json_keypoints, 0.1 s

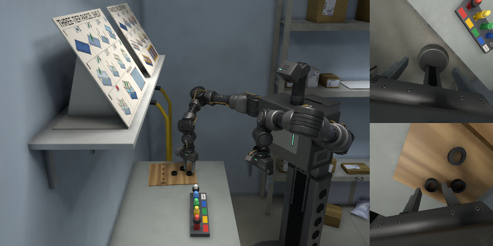R 368 -480 47, 0 0 -100, 30 -95 0, 51. L 369 117 286, 0 0 -100, 0 -100 0, 110. Base. Camera 1267 1041 1060, -46 -80 -37, -87 50 -1
{"right": {"points": [368.6, -479.8, 166.7, 357.3, -445.6, 46.8, 379.0, -513.4, 46.6]}, "left": {"points": [368.5, 117.4, 406.0, 368.6, 52.4, 286.0, 368.4, 182.4, 286.0]}, "base": [0.0, 0.0, 0.000]}

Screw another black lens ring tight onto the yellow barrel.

{"right": {"points": [368.7, -479.9, 156.9, 357.5, -445.8, 37.1, 379.1, -513.6, 36.8]}, "left": {"points": [368.5, 117.3, 405.9, 368.6, 52.3, 286.0, 368.5, 182.3, 285.9]}}
